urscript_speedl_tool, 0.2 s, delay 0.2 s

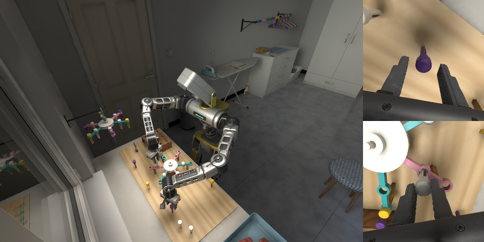R -233 960 846, 0 100 2, -61 2 -80, 22. L -116 1012 547, 0 100 0, -82 0 57, 44. Base. Camera 1113, -3 59 81, 100 6 0

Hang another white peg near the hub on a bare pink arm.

speedl(in_tool([0.002, -0.003, 0.071, 0.01, 0.00, 0.05]), a=5) # right
rq_move(223) # right
speedl(in_tool([0.000, -0.001, 0.017, 0.00, 0.00, 0.00]), a=5) # left
rq_move(153) # left
set_base([0.000, 0.000, 0.00])
